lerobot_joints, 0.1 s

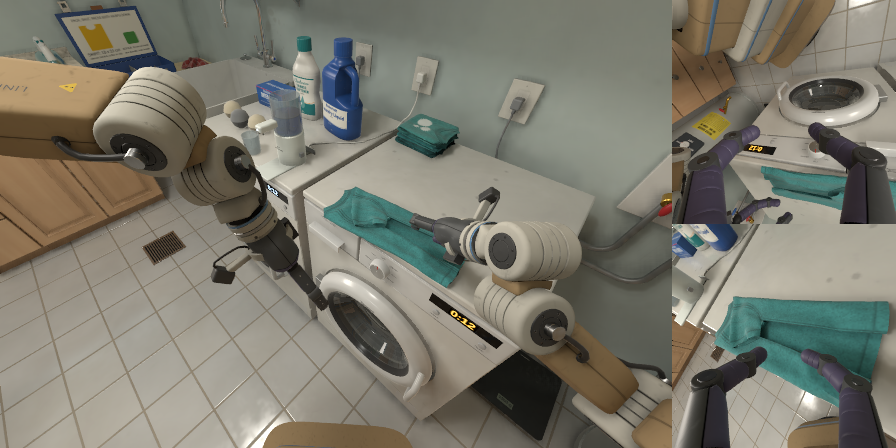R joints 32 19 -49 128 51 -97 120, 471 -159 84, 72 18 -67, -22 -86 -46, 35, tips 0 -26 146, 0 26 147. L joints 110 24 -104 114 -52 17 46, 330 58 87, -9 -40 -91, 75 58 -33, 51, tips 0 34 146, 0 -34 146. Torso joints 458. Base. Head 3 46. Camera 106 4 478, 69 4 -72, 5 -100 0
{"right_j1.pos": 31.7, "right_j2.pos": 19.3, "right_j3.pos": -48.7, "right_j4.pos": 128.0, "right_j5.pos": 50.7, "right_j6.pos": -97.1, "right_j7.pos": 120.4, "right_grip.pos": 28, "right_thumb_x.pos": 0.0, "right_thumb_y.pos": -26.1, "right_thumb_z.pos": 146.3, "right_index_x.pos": 0.0, "right_index_y.pos": 26.0, "right_index_z.pos": 146.6, "left_j1.pos": 110.4, "left_j2.pos": 24.1, "left_j3.pos": -104.3, "left_j4.pos": 114.1, "left_j5.pos": -52.4, "left_j6.pos": 16.6, "left_j7.pos": 46.1, "left_grip.pos": 41, "left_thumb_x.pos": 0.0, "left_thumb_y.pos": 34.4, "left_thumb_z.pos": 146.1, "left_index_x.pos": 0.0, "left_index_y.pos": -33.6, "left_index_z.pos": 146.4, "t1.pos": 458.0, "forward.pos": 0.0, "left.pos": 0.0, "turn_left.pos": 0.0, "pan.pos": 2.9, "tilt.pos": 45.8}

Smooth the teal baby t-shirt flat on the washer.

{"right_j1.pos": 31.4, "right_j2.pos": 19.3, "right_j3.pos": -46.3, "right_j4.pos": 126.7, "right_j5.pos": 53.3, "right_j6.pos": -97.6, "right_j7.pos": 124.5, "right_grip.pos": 28, "right_thumb_x.pos": 0.0, "right_thumb_y.pos": -26.3, "right_thumb_z.pos": 146.3, "right_index_x.pos": 0.0, "right_index_y.pos": 25.1, "right_index_z.pos": 146.6, "left_j1.pos": 105.4, "left_j2.pos": 24.7, "left_j3.pos": -102.7, "left_j4.pos": 115.0, "left_j5.pos": -48.6, "left_j6.pos": 11.1, "left_j7.pos": 52.2, "left_grip.pos": 39, "left_thumb_x.pos": 0.0, "left_thumb_y.pos": 33.4, "left_thumb_z.pos": 146.1, "left_index_x.pos": 0.0, "left_index_y.pos": -32.9, "left_index_z.pos": 146.9, "t1.pos": 458.0, "forward.pos": 0.0, "left.pos": 0.0, "turn_left.pos": 0.0, "pan.pos": 2.9, "tilt.pos": 45.8}
